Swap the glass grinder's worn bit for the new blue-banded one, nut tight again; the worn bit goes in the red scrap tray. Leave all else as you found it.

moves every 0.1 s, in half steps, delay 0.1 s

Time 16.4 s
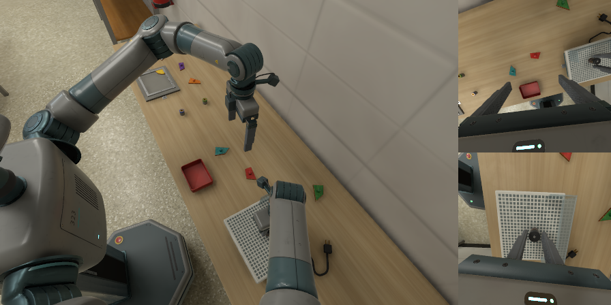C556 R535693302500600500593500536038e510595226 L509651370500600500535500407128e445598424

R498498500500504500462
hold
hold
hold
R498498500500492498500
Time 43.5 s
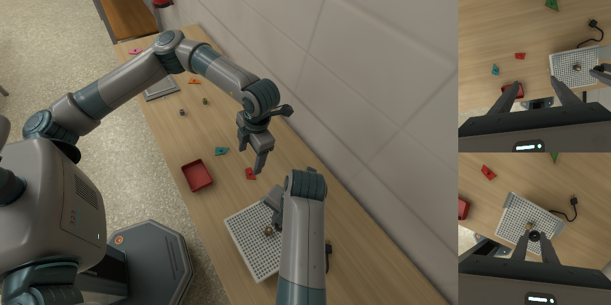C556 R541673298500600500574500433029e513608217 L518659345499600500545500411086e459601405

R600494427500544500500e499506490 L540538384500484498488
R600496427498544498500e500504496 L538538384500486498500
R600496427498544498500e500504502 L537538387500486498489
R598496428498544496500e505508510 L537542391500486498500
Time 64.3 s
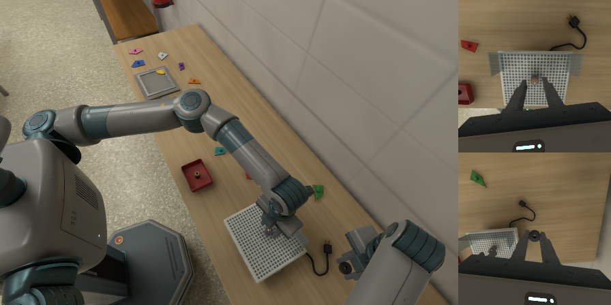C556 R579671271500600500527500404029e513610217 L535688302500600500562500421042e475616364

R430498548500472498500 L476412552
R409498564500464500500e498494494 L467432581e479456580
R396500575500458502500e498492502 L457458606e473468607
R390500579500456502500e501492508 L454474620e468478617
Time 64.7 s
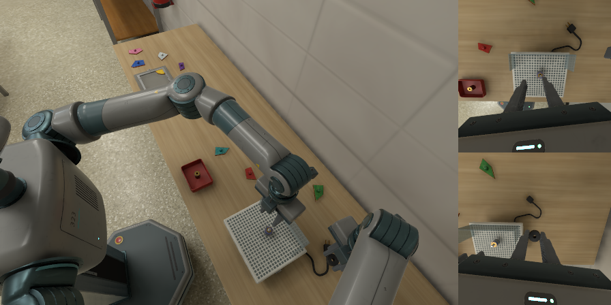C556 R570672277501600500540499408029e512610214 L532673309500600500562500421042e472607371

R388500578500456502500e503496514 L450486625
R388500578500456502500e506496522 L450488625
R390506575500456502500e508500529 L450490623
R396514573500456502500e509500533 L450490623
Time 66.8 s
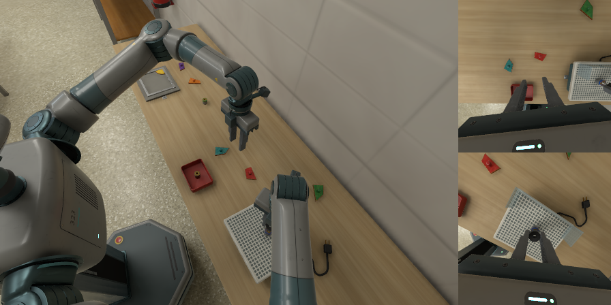C556 R534686303500600500580500439029e515614220 L509667371500600500562500421042e444603427

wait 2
R496506498
R496516498
R498522498
R498524498
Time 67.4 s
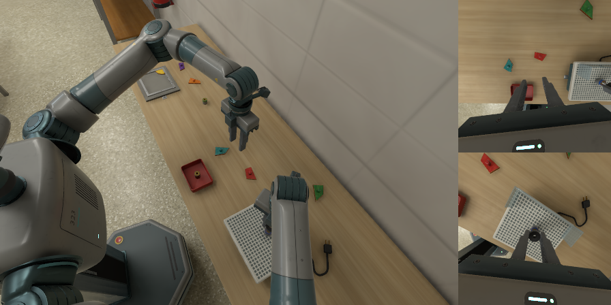C556 R534687302500600500579500439029e515614220 L509667371500600500562500421042e444603426

R498522500
R498520500500506500500
R498512500500540500500e500500504
R498506500500580500500
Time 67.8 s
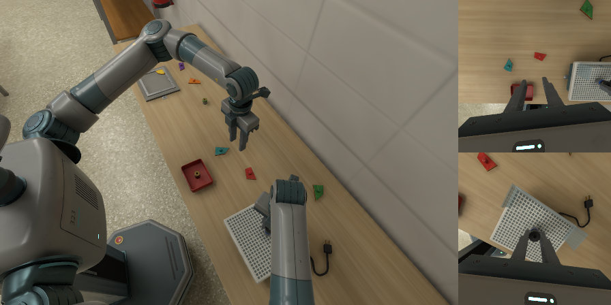C556 R534691302500600500579500439029e515617220 L509667371500600500562500421042e444603426

R496500500500616498500
R496500500500632498500e501492506
R496500500500638498500
R496500500500640500500e501490508
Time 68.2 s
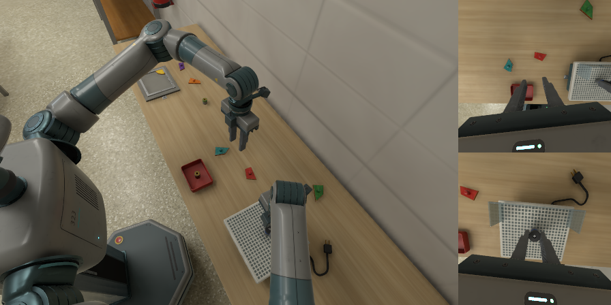C556 R535692302500600500534500406029e515616220 L509667371500600500562500421042e444603426

R496500500500642500500
R496500500500642500500e499486506
R496500500500642500500
R496500500500642500500
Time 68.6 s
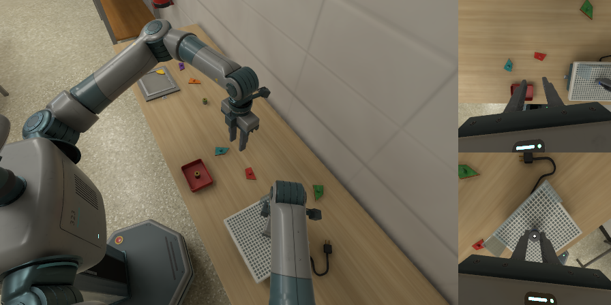C556 R535692302500600500444500417029e514612220 L509667370500600500562500421042e444603426

R496500500500642500500e499486508
R496500500500642498500
R496500502500640498500
R496500502500640498500e499486508
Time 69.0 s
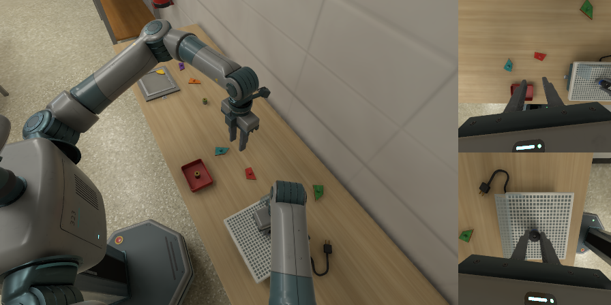C556 R535692302500600500403500475029e514610221 L509667370500600500562500421042e444603426

R498500502500642498500
R498500502500642498500e499484510
R498500502500642498500e497480508
R498500502500642498500
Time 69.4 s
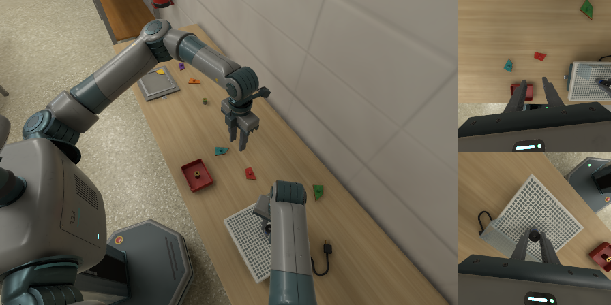C556 R535692302500600500417500555029e514608221 L509667370500600500562500421042e444603426

R498500502500642498500e497480512
R498500502500642498500
R498500502500640498500e497480512
R498500502500640498500
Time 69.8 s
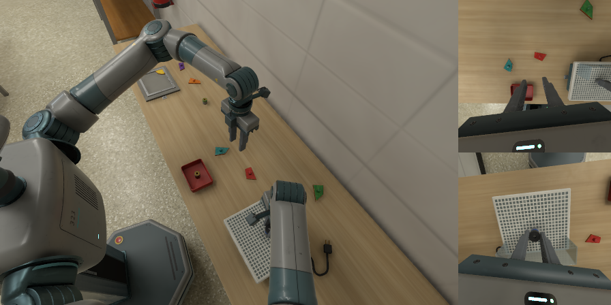C556 R534692302500600500485500599029e513604222 L509667370500600500562500421042e444603426

R498500502500642500500e495476512
R498500502500640500500
R498500502500634500500
R498500502500618498500e497482514
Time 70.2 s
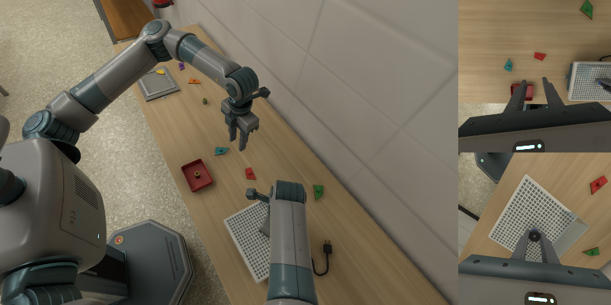C556 R535692302500600500563500578029e512600224 L509667370500600500562500421042e444603426

R498500502500580498500
R498500502500542500500
hold
hold
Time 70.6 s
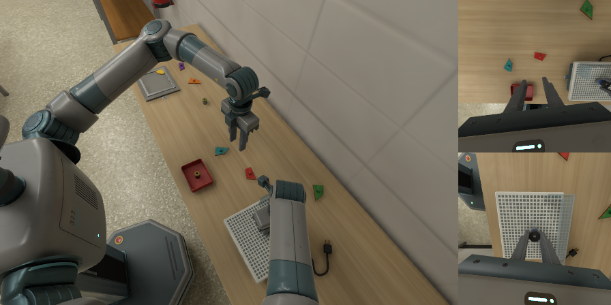C556 R535692302500600499594500533029e511597225 L509667370500600500562500421042e444603426

hold
R498498500
hold
hold
hold
R498498500500500500500
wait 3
R498498500500500500510
hold
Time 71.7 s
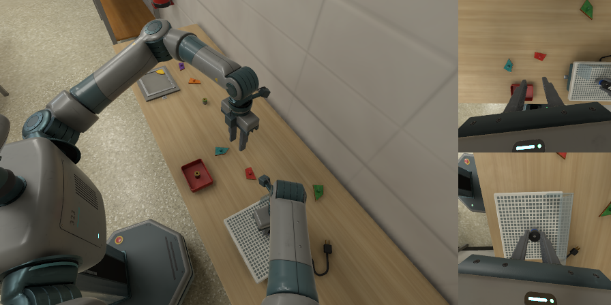C556 R535692302500600500595500533029e511597225 L509667371500600500562500421042e444603426

hold
R496498500500474500500
R496500500500434498500
R498500500500396500500e508524495
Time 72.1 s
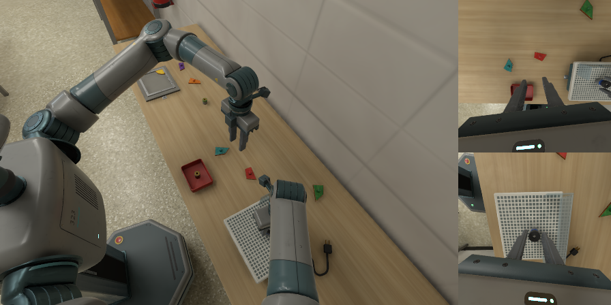C556 R535692302500600500594500535039e511597225 L509667371500600500562500421042e444603426

R498500500500372500500
R498498500500362500500e508526497
R498500500500360500500
R498498500500360500500e506522498
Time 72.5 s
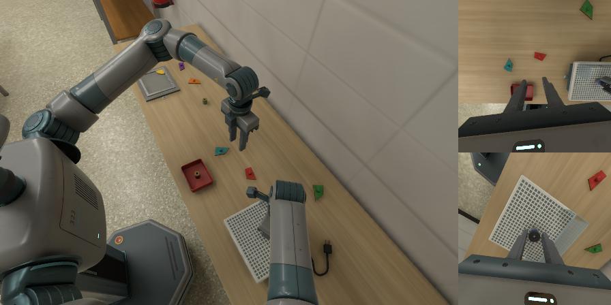C556 R534692302500600500551500586039e512601223 L509667371500600500562500421042e444603426

R498498500500360500500
R498498500500358500500
R498498498498358500500e506522499
R498498498498358498500
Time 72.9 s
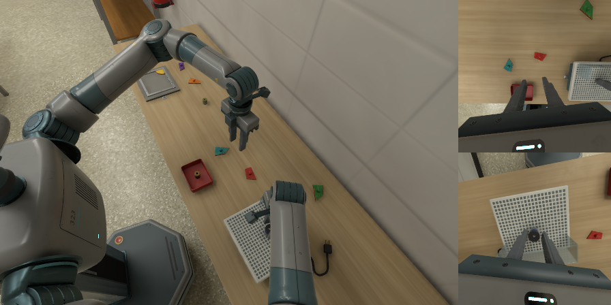C556 R534692302500600500471500596039e513605222 L509667371500600500562500421042e444603426

R498496500500358498500
R496498500500358500500e506522501
R498498500500358500500
R498498500498360500500e504516504
